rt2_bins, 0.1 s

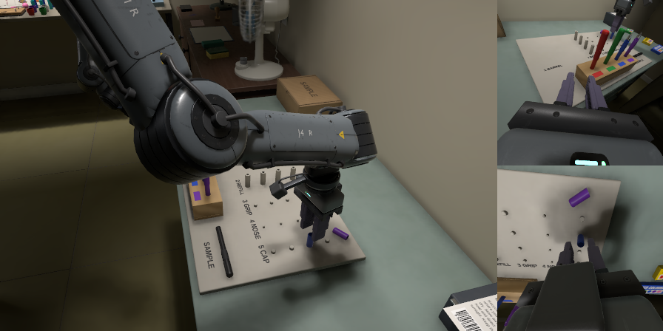R 419 -231 845, 0 1 -100, 29 -96 -1, 29. L 152 174 878, 77 -55 -34, -58 -81 0, 25. Base. Camera 176 -724 1409, 17 78 -60, 98 -20 0

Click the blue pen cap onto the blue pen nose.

0 128 128 125 128 128 128 175 128 128 128 128 128 128 188 128 128 128
